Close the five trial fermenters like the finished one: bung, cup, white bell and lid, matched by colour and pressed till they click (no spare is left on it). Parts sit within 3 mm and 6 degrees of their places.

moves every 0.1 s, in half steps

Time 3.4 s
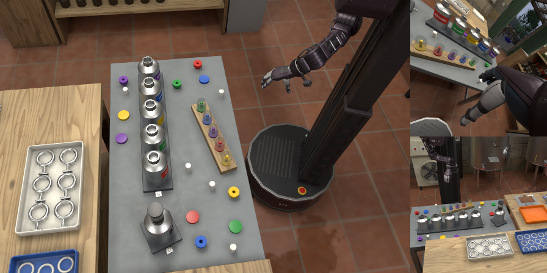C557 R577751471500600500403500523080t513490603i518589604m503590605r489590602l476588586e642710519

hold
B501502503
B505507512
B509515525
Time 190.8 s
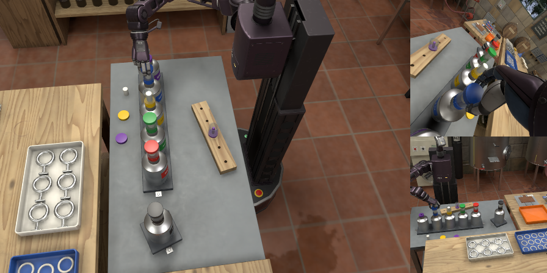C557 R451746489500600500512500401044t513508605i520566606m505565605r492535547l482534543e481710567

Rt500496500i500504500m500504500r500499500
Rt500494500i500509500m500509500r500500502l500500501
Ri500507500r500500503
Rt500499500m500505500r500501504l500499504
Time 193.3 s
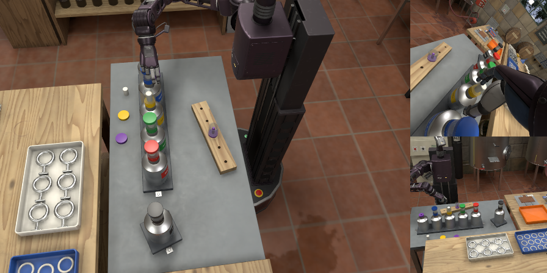C557 R463740475500600500519500402061t514503605i520577606m505577605r492533556l482533550e475708559

R597520453500476500500
R597526453499474498500
R595534454499472498500
R593538453500470500500
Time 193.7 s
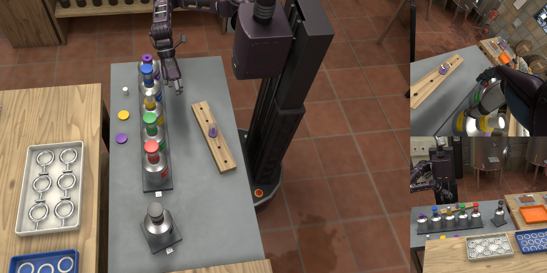C557 R482745466500600500537500407062t513502605i520577606m505577605r492533556l482533550e472711552

R591542454500470500500
R591548454500470500500
R588552457499472498500
R584558459499472498500
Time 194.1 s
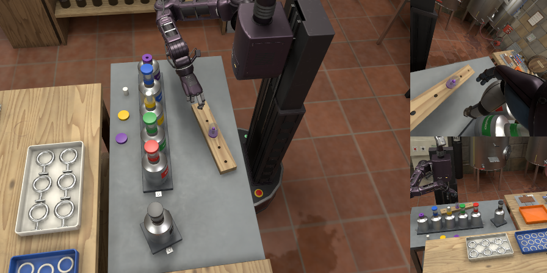C557 R501755457500600500556500417062t513502605i520577606m505577605r492533556l482533550e470719538

R579564461500474500500
R572570465498476501500
R559572470498480501500
R545570477500484500500
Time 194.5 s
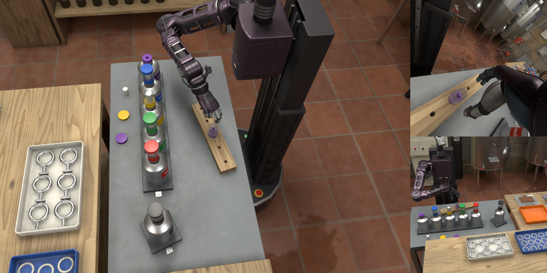C557 R515769450500600500569500428062t513502605i520577606m505577605r492533556l482533550e472730526

R526556486500490500500e512528479
R513538494500494500500
R504520498
hold
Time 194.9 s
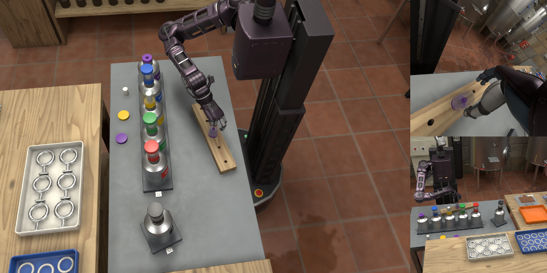C557 R519777448500600500573500431062t513502605i520577606m505577605r492533556l482533550e474735523

hold
hold
hold
R500530500t500503500i500496500m500495500
R498560501
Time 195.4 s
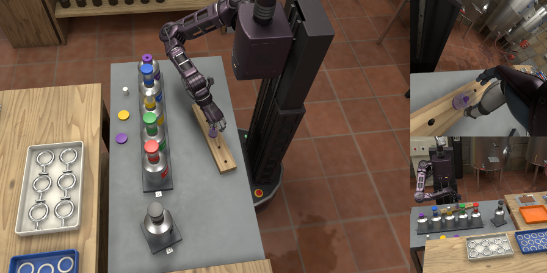C557 R519781448500600500573500431059t513503605i520575606m505575605r492533556l482533550e475736524

R498564501t500503500i500496500m500495500
R500550500t500503500i500496500m500495500
R501528497t500503500i500496500m500495500
Rt500503500i500496500m500495500
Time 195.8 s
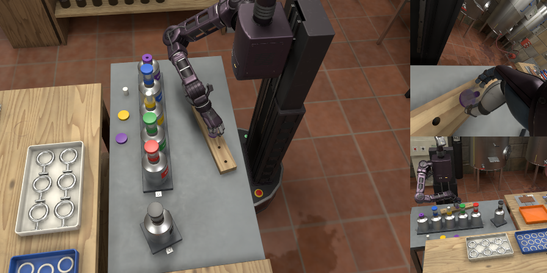C557 R519790448500600500573500431050t513507605i520570606m505569605r492533556l482533550e478740525

Rt500503500i500495500m500495500
R500500500t500504500m500495500
Ri500495500m500495500
Rt500504500i500495500m500495500
